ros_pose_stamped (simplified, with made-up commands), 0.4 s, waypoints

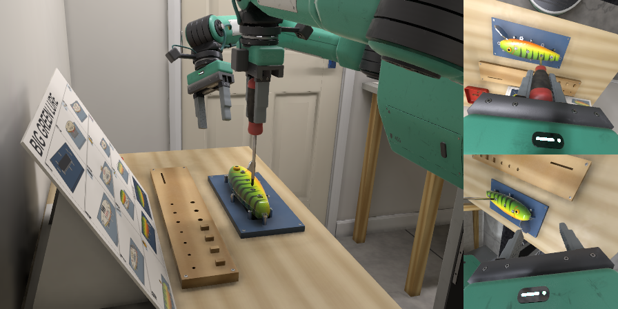R 514 -239 111, 0 50 -86, 50 -75 -44, 70. L 491 -17 183, 0 0 -100, -5 100 0, 29. Base. Camera 747 725 387, -26 -90 -34, -96 27 3
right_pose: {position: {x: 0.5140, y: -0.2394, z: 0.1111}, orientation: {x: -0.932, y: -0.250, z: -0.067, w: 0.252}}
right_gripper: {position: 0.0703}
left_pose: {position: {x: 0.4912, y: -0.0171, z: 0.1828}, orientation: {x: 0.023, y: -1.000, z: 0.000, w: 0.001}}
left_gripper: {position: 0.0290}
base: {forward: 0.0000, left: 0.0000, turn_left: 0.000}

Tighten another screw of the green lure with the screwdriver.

right_pose: {position: {x: 0.5138, y: -0.2395, z: 0.1113}, orientation: {x: -0.932, y: -0.250, z: -0.067, w: 0.253}}
left_pose: {position: {x: 0.4894, y: -0.0327, z: 0.1890}, orientation: {x: 0.478, y: -0.879, z: -0.001, w: 0.001}}
left_gripper: {position: 0.0187}
